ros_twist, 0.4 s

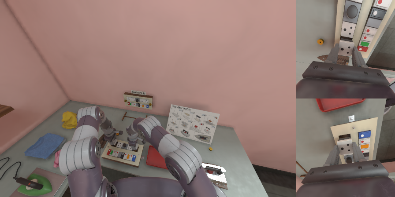R 403 120 111, 0 0 -100, -98 19 0, 42. L 439 308 106, 1 1 -100, -98 19 -1, 42. Base. Camera 28 5 914, 77 2 -64, 2 -100 0

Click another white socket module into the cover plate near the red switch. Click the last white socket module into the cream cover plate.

right_twist: {linear: {x: 0.001, y: 0.001, z: -0.007}, angular: {x: 0.00, y: 0.00, z: 0.00}}
right_gripper: {position: 0.032}
left_twist: {linear: {x: -0.001, y: -0.001, z: -0.001}, angular: {x: 0.00, y: 0.00, z: 0.00}}
left_gripper: {position: 0.032}
cmd_vel: {linear: {x: 0.000, y: 0.000}, angular: {z: 0.000}}
